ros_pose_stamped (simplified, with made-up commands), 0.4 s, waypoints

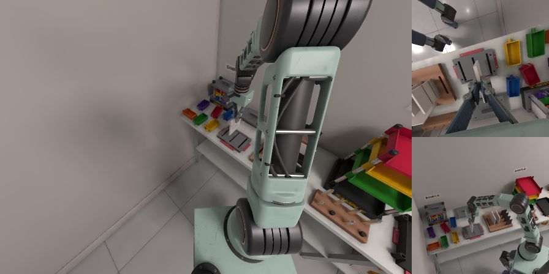R 524 -61 137, 4 -5 -100, 74 67 -1, 6. Base. Camera -4 131 647, 63 -3 -78, -6 -100 0
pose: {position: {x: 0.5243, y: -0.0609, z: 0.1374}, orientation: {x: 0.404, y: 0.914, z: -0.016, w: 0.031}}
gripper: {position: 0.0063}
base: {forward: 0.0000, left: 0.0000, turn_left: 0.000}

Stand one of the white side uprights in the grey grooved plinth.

pose: {position: {x: 0.5519, y: -0.0226, z: 0.1215}, orientation: {x: 0.404, y: 0.914, z: -0.018, w: 0.040}}
gripper: {position: 0.0000}
base: {forward: 0.0001, left: 0.0000, turn_left: 0.000}
